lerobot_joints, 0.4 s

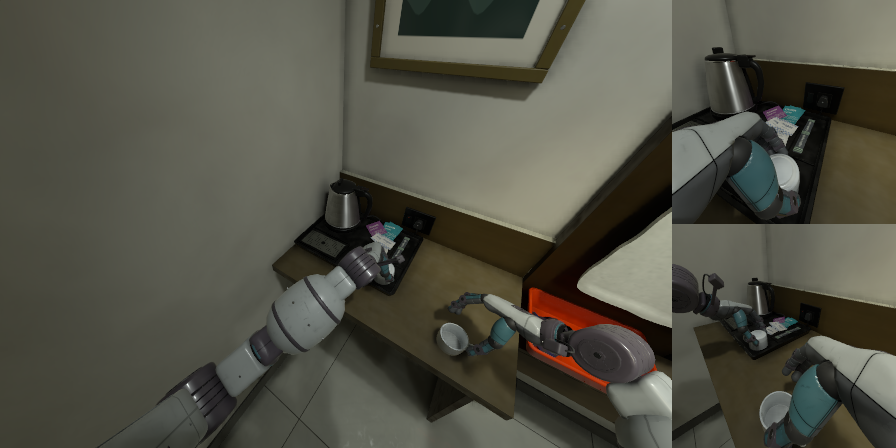R joints -8 41 19 129 65 -59 17, 458 -328 869, -1 50 -86, 100 4 1, 87, tips 21 4 153, 30 111 155, 6 112 155. L joints 46 13 -48 104 6 -69 74, 674 -156 830, 8 -51 -86, -99 -16 0, 61, tips 22 -18 153, 30 -97 155, 6 -103 154. Torso joints 496. Base. Head 2 42. Camera 189 3 1470, 74 3 -67, 4 -100 0
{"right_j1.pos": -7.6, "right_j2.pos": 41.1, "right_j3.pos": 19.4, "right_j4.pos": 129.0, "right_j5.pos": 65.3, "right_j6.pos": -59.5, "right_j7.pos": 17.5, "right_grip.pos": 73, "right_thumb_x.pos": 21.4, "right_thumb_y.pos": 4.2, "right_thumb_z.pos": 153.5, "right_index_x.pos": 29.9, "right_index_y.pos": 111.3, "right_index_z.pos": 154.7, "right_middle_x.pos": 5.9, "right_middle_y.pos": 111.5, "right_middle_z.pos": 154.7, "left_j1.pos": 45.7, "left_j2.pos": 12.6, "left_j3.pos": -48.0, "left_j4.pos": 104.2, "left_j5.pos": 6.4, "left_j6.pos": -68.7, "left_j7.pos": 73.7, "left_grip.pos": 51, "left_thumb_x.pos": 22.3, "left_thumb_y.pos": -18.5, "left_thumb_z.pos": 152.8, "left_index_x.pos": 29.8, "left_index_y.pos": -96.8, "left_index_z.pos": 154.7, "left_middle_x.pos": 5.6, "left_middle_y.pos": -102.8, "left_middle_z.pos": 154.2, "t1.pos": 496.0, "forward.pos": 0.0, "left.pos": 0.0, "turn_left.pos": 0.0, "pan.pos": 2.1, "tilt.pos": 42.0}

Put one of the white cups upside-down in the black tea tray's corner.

{"right_j1.pos": -7.6, "right_j2.pos": 41.1, "right_j3.pos": 19.4, "right_j4.pos": 129.0, "right_j5.pos": 65.3, "right_j6.pos": -59.4, "right_j7.pos": 17.4, "right_grip.pos": 73, "right_thumb_x.pos": 21.8, "right_thumb_y.pos": 4.2, "right_thumb_z.pos": 153.5, "right_index_x.pos": 29.9, "right_index_y.pos": 111.5, "right_index_z.pos": 154.7, "right_middle_x.pos": 6.0, "right_middle_y.pos": 111.6, "right_middle_z.pos": 154.6, "left_j1.pos": 45.8, "left_j2.pos": 12.6, "left_j3.pos": -48.0, "left_j4.pos": 104.3, "left_j5.pos": 6.3, "left_j6.pos": -68.7, "left_j7.pos": 73.7, "left_grip.pos": 56, "left_thumb_x.pos": 22.5, "left_thumb_y.pos": -15.7, "left_thumb_z.pos": 153.0, "left_index_x.pos": 29.9, "left_index_y.pos": -99.4, "left_index_z.pos": 155.0, "left_middle_x.pos": 5.5, "left_middle_y.pos": -105.9, "left_middle_z.pos": 154.3, "t1.pos": 496.1, "forward.pos": 0.0, "left.pos": 0.0, "turn_left.pos": 0.0, "pan.pos": 2.1, "tilt.pos": 42.0}
